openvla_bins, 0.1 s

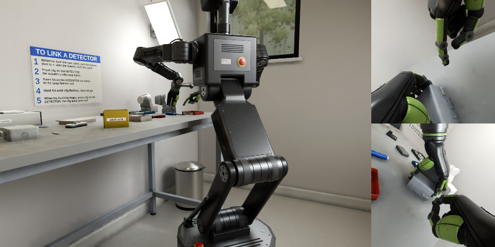R 47 -121 1867, -28 96 9, -96 -27 -10, 0, tips 33 78 94, 28 110 122, 6 40 64, -10 37 59, -22 37 54. L -86 -109 1800, -21 97 10, 7 11 -99, 76, tips 14 -1 126, 21 -92 126, 4 -92 125, -13 -92 122, -27 -92 108. Base. Camera 988, -1 -99 -12

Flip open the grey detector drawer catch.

128 128 128 128 128 128 0 128 128 128 128 128 128 128 128 128 128 128 128 128 128 128 128 129 128 128 128 128 161 128 128 128 128 128 128 128 128 128 128 128 128 128 128 128 128 128 128
